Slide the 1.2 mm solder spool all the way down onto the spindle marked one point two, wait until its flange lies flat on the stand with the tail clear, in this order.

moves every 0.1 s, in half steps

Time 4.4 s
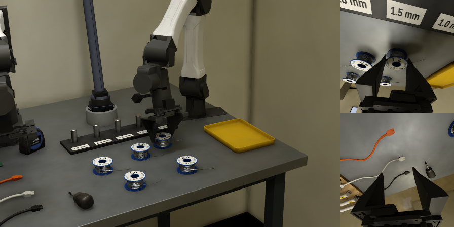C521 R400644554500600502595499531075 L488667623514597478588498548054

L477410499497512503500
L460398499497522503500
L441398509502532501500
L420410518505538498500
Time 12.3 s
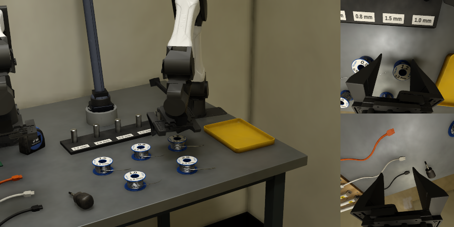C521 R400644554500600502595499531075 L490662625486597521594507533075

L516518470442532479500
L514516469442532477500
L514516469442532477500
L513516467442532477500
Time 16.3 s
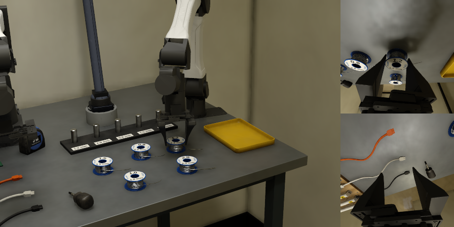C521 R400644554500600502595499531075 L498667615503597476600498504053

L474402500495512502500
L454384501493516502500
L429386511494522498500
L402410524501528496500
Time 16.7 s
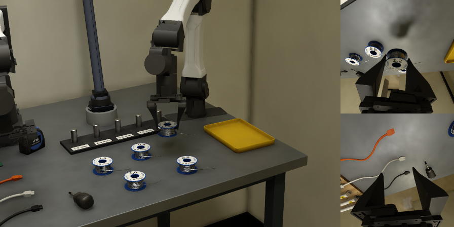C521 R400644554500600502595499531075 L492655613500596472600500497053

L382436537507530494500
L365458541509530493500
L355476540509530493500
L349484535507530492500
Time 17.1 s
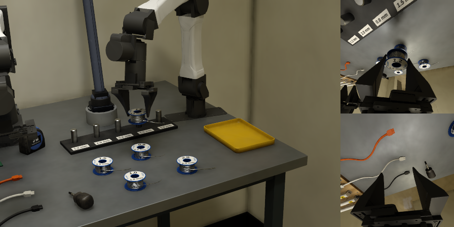C521 R400644554500600502595499531075 L469646618495596474597499475053

L344484531504530495500
L343486528501530496500
L347490528499530497500
L360498528500530496500
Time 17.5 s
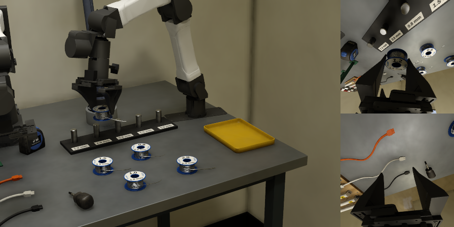C521 R400644554500600502595499531075 L448644622490596475592499460053

L376504526500528494500
L399510520500522494500
L421514514500514496500
L442518505499506497500
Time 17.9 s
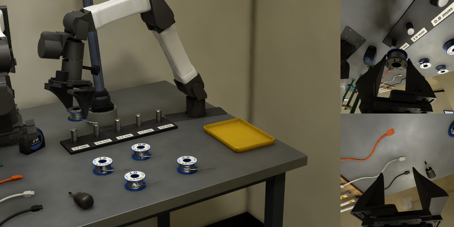C521 R400644554500600502595499531075 L428645626487596477585499447053

L457520500498500499500
L475526499499496497500
L488528502499496497500
L493522502
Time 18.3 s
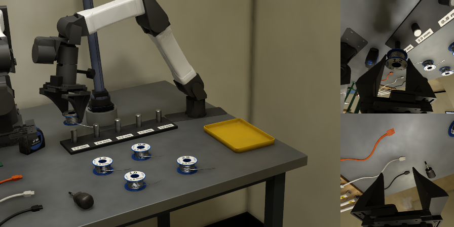C521 R400644554500600502595499531075 L425648626488597477585498447053

hold
L496516500
hold
hold
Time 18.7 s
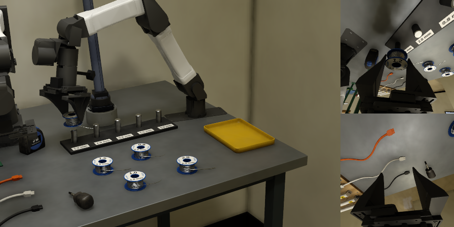C521 R400644554500600502595499531075 L425649626489597477585498447053

hold
L498512493498498499500
L503518488
L503524486
L503526486
L500518489499500504500
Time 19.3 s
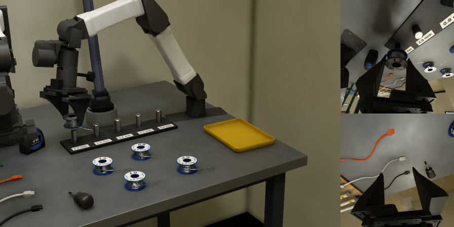C521 R400644554500600502595499531075 L426651626489597478585497447053

L496506490497500507500
L495504491496500509500
L492502493
L491506494496502511500
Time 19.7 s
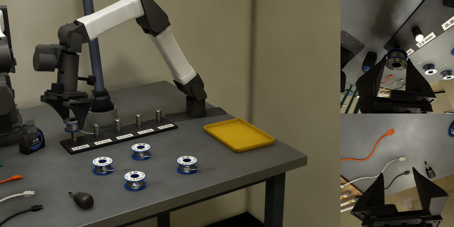C521 R400644554500600502595499531075 L426654626489597478585498448053

L491512494
L493530495499502508500
L494542493500502506500
L494546493500502504500
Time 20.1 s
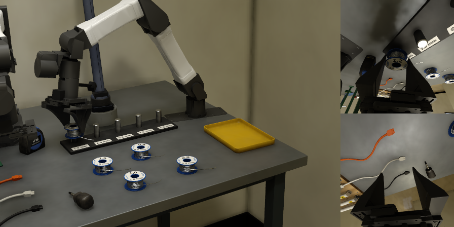C521 R400644554500600502595499531075 L425659626488597478585499447053

L496548494
L496542494501502503500
L496536494
hold
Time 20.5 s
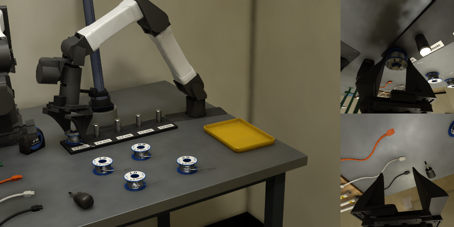C521 R400644554500600502595499531075 L425663626487597477585499447053

hold
L498518495
hold
L500500500500500500500
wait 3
L500500500500500500521
hold
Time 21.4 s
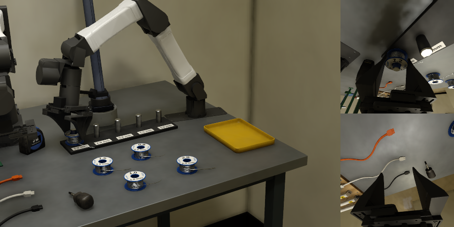C521 R400644554500600502595499531075 L425664626486596478585500447058

hold
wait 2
L501480496499500502500
L502454494499500504500
L504422495
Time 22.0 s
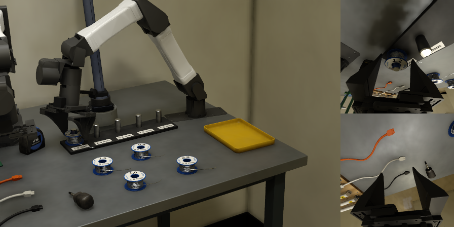C521 R400644554500600502595499531075 L425663626487597478585500447074

L505390498
L511364504
L526350517
L540360529
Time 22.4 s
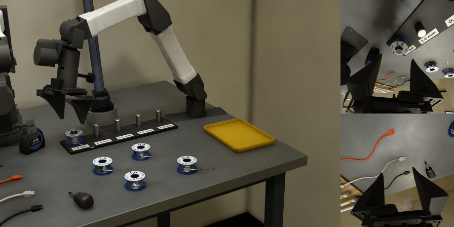C521 R400644554500600502595499531075 L425648625484596476585501447074

L551382535
L549418534
L538450528
hold
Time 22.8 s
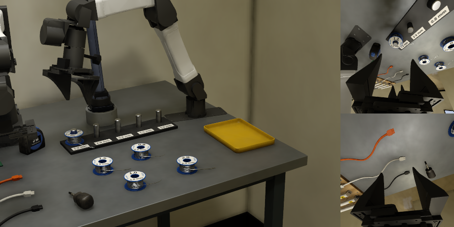C521 R400644554500600502595499531075 L430637628484596476585501447074

hold
hold
hold
hold
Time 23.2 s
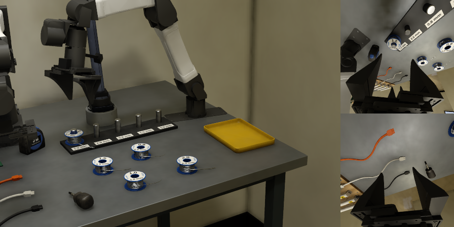C521 R400644554500600502595499531075 L431637629486597478585500447074

hold
hold
hold
hold
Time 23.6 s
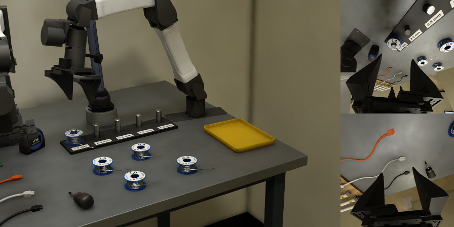C521 R400644554500600502595499531075 L431637629486597478585500447074

hold
hold
hold
hold
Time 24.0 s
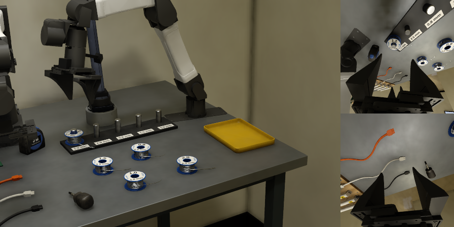C521 R400644554500600502595499531075 L431637629486597478585500447074

hold
hold
hold
hold
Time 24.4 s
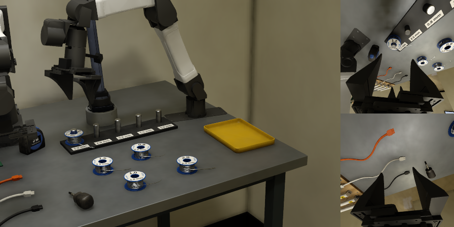C521 R400644554500600502595499531075 L431637629486597478585500447074

hold
hold
hold
hold
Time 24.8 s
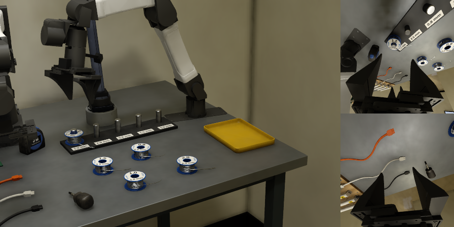C521 R400644554500600502595499531075 L431637629486597478585500447074

hold
hold
hold
hold
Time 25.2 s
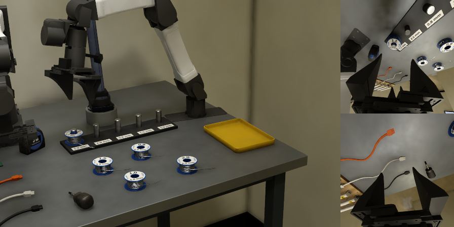C521 R400644554500600502595499531075 L431637629486597478585500447074

done
